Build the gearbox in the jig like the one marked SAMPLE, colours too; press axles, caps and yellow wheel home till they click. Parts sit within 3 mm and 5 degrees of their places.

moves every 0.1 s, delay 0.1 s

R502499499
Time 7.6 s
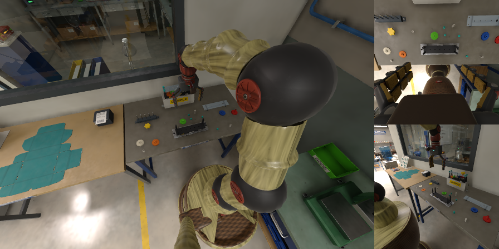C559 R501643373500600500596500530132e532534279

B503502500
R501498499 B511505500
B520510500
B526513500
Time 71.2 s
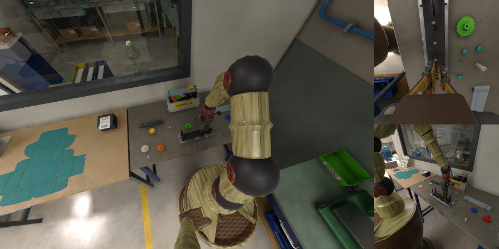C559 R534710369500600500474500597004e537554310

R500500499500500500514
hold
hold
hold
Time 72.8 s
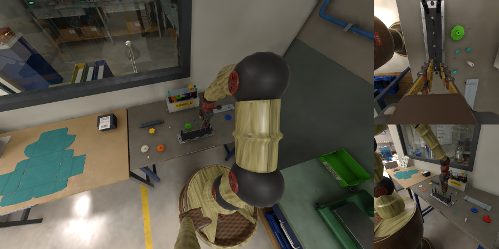C559 R524692370500600500474500597020e534546299

R450496509
R447502508
R447506507
R448509507
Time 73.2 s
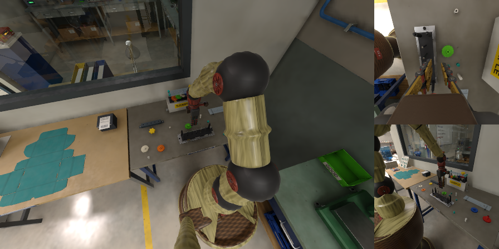C559 R502694374501600500474501597027e526549302

R448512508
R449514509
R450517509
R452519508
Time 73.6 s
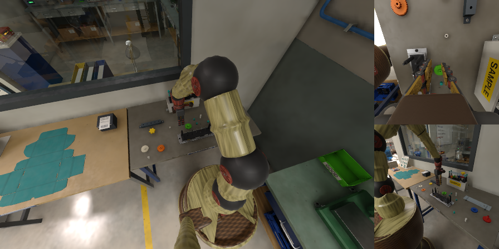C559 R482700377501600499474501597027e514556310

R456520507
R464520506
R474519504
R486515502
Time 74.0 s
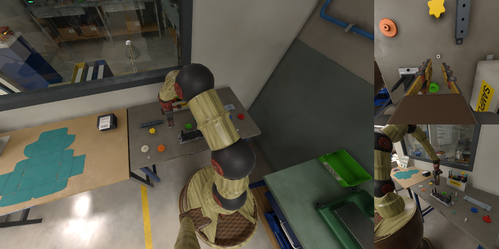C559 R466709380501600499474501597027e504564316

R496509500501500501500
R501504499
R501501499
R501500500
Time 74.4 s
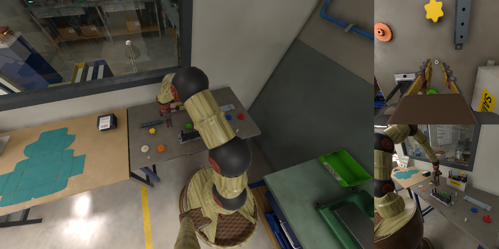C559 R465712380500600500474500597027e502566317

hold
hold
hold
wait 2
R502498499
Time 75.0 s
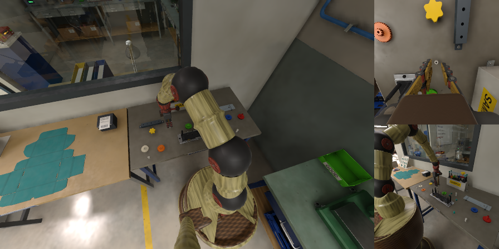C559 R465712380500600500474500597027e503566318

hold
R502498499
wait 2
R502506499
R502514499
R502519499
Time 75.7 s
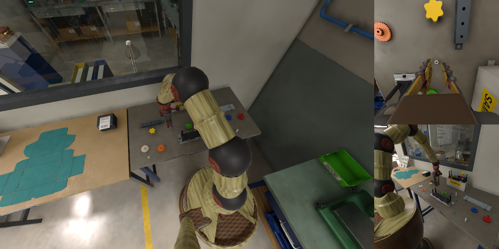C559 R465714380500600500474500597027e502568319

R501518501
R501514500
R501508499
R501502499
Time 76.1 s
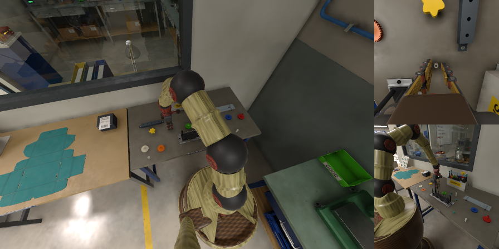C559 R465722380500600500474500597027e500572321

hold
hold
R501499499500500500473
hold
hold
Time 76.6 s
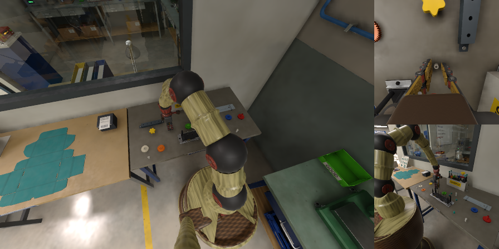C559 R465722380500600500474500597027e500572322

hold
hold
R502498499
hold
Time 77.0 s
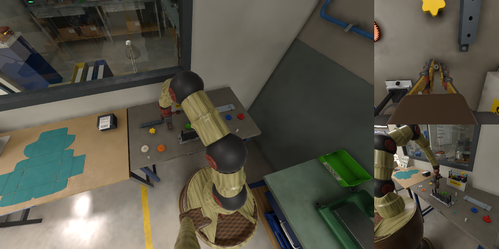C559 R465722380500600500474500597010e500572322

hold
hold
hold
R501489499
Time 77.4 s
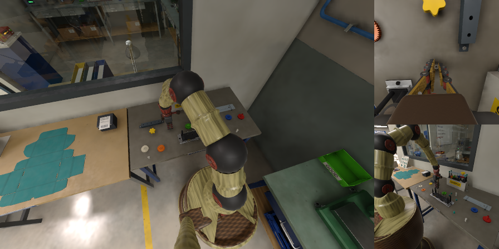C559 R465722380500600500474500597009e500572322

R503479498
R509467496
R517460493
R525459490
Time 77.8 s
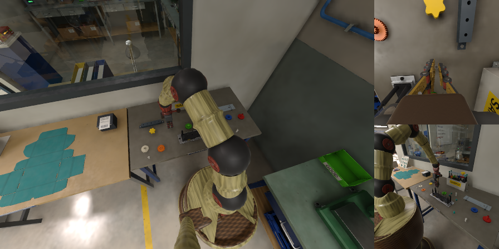C559 R469710379500600501474499597009e506563315

R533463486
R539470484
R542475483
R544481481
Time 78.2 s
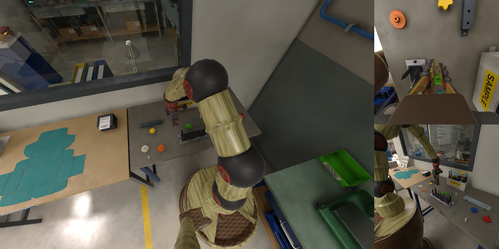C559 R481698373500600501474499597009e516552305

R546485481
R546491481
R543497482
R535504485
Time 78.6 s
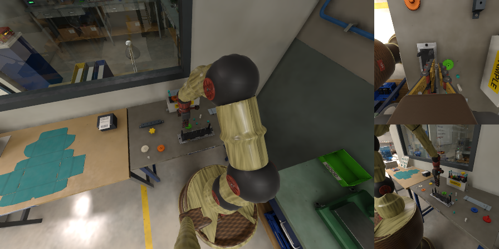C559 R502693365499600501474499597009e526546297

R526508489
R515509493
R506508497500500500500
R502504499
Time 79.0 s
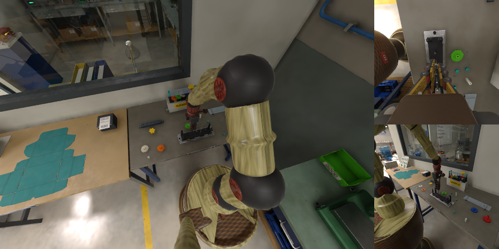C559 R509697362500600500474500597009e528547297

hold
hold
hold
R501499499
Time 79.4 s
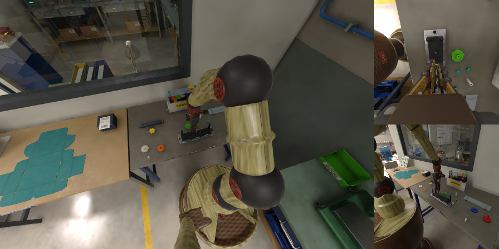C559 R509697362500600500474500597009e528547297

hold
hold
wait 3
R501500499
R502502499
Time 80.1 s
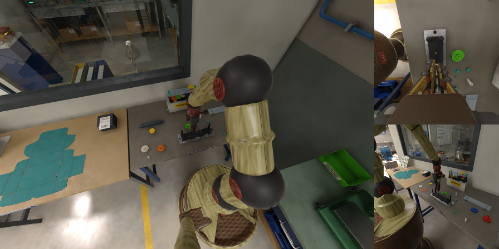C559 R509698361500600500474500597009e528547297

R502503499
R501504500
R501504500
R501503499
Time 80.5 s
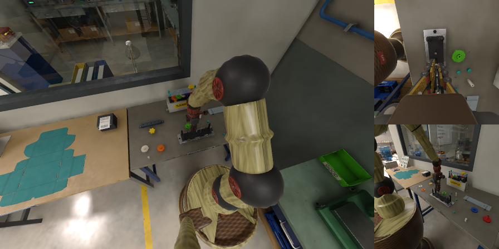C559 R509700362500600500474500597009e528548299

R501501499
hold
hold
R501506499
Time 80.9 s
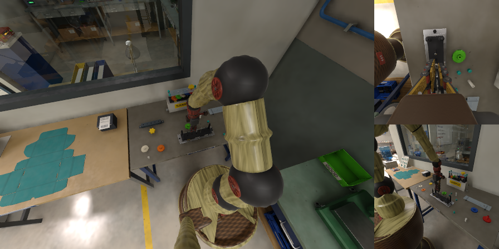C559 R509701361500600500474500597009e527548299

R501514499
R501521500
R501523500
R501522500
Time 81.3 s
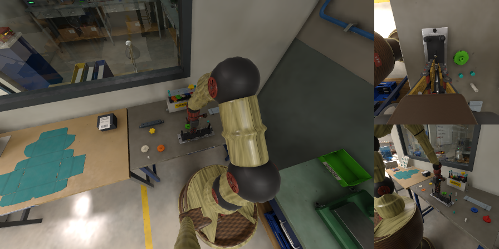C559 R509709362500600500474500597009e526553305

R501520499
R501514499
R501508499
hold
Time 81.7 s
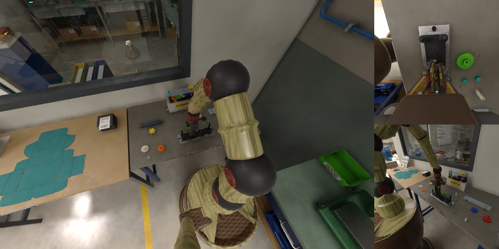C559 R509717361500600500474500597009e524557309

R501500499
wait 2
R501499500500500500513
hold
R501498499
hold
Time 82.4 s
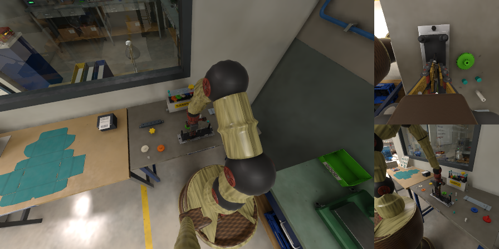C559 R509717361500600500474500597009e524557310

hold
hold
hold
hold
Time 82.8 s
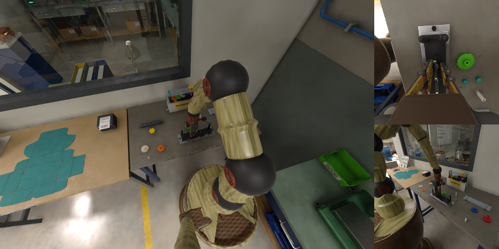C559 R509717361500600500474500597022e524557310

R501497500
R501488499
R501477499
R501464499
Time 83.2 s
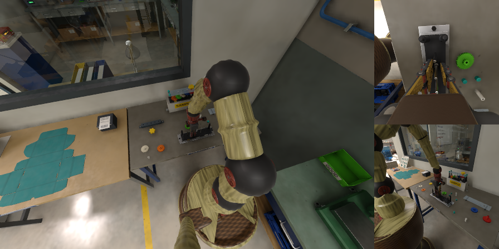C559 R509714361500600500474500597022e525554306

R501457498
R497458497
R491466494499500500505
R477476486
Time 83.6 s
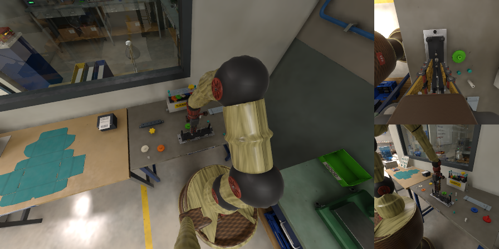C559 R508697361500600501474499597022e528546295

R464483479
R456491473
R453497471
R453502471
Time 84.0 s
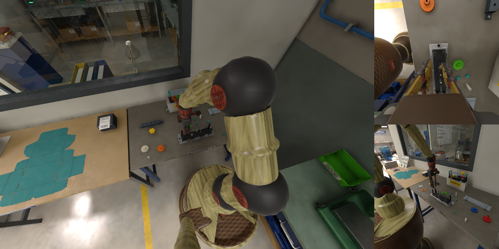C559 R492691352501600500474500597027e522544288

R453505472
R454507472
R454508472500500501500
R454510472
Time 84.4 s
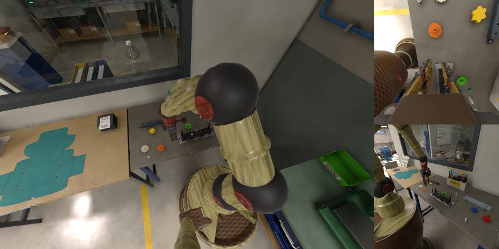C559 R469694339501600501474500597027e514545286

R454512472
R454514472
R454515473
R456516473
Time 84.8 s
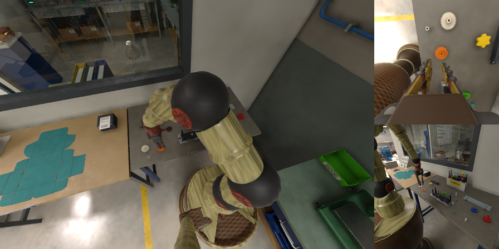C559 R448700327501600501474500597027e501550286

R459517474
R466518479
R474517484
R485513491
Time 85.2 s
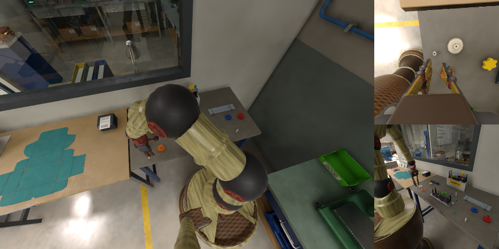C559 R433708318501600501474500597027e490556285

R495509496
R500505499
hold
R501499499
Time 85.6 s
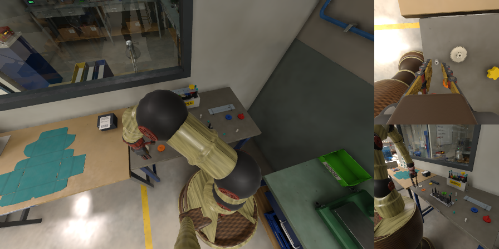C559 R432712318500600500474500597027e487558286

hold
hold
hold
R501506500
R501513500
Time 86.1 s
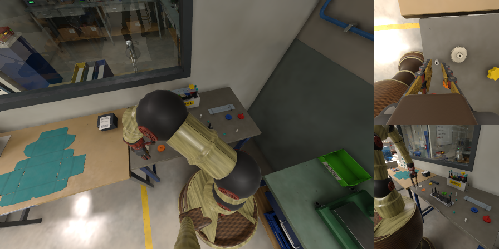C559 R431714318500600500474500597027e487559286

R501517499
R501517499
R502513499
R501507499
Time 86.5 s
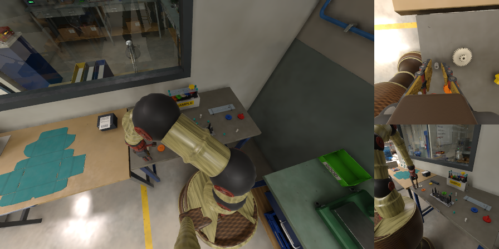C559 R432721317500600500474500597027e483563288

hold
R501499500
R501498500500499500473
hold
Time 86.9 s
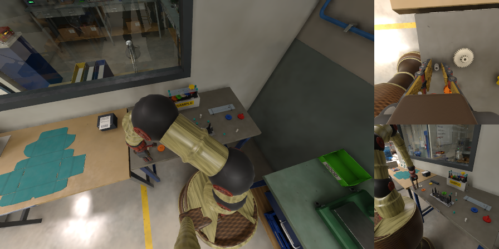C559 R432721318500600500474500596027e482564289

hold
hold
hold
hold
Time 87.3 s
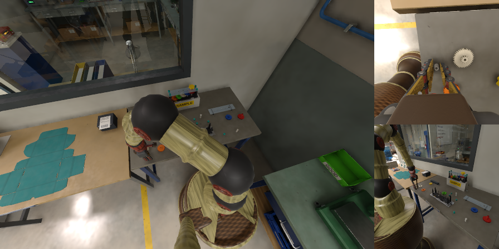C559 R432721317500600500473500596011e482564289

hold
hold
hold
hold
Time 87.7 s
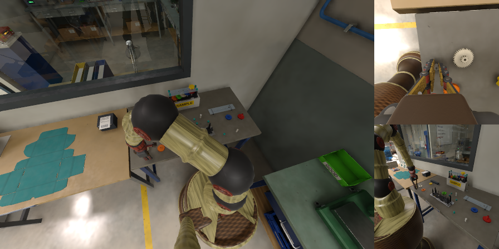C559 R432721317500600500473500596010e482564289

hold
hold
R505489501
R511480504
R523473511
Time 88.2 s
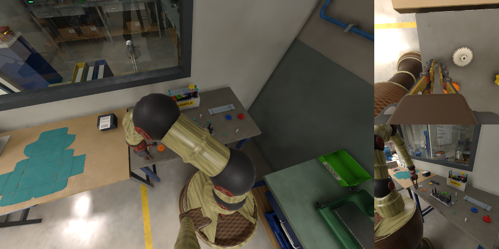C559 R435716319500600500473500596010e486561288

R534472517500501500500
R541473522
R544477523
R546479524
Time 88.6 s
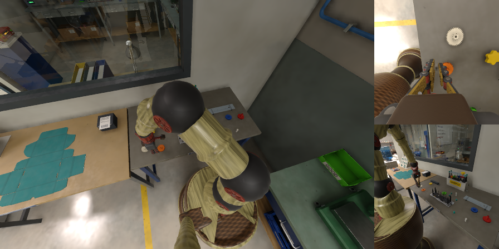C559 R452706328499600500474500597010e499553288

R546481524
R547482525
R548483525
R548484525
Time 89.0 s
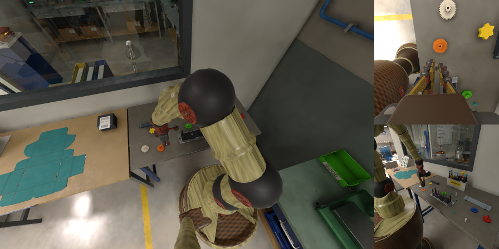C559 R472698339499600500474500597010e512547288

R549486525
R549487526
R548488526
R548489526
